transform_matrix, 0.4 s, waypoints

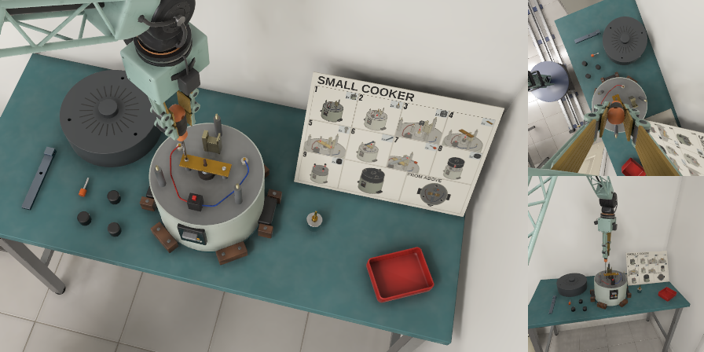R 726 -376 1119, 1 3 -100, 87 -49 -1, 32. Base. Camera 168 -679 2141, 43 10 -90, 24 -97 0
matrix: 0.485 0.874 0.006 0.726 0.874 -0.485 0.027 -0.376 0.026 -0.008 -1.000 1.119; gripper: 0.032
base: 0.000 0.000 0.000

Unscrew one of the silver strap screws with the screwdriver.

matrix: -0.148 0.989 -0.009 0.728 0.989 0.148 0.020 -0.376 0.021 -0.006 -1.000 1.116; gripper: 0.000
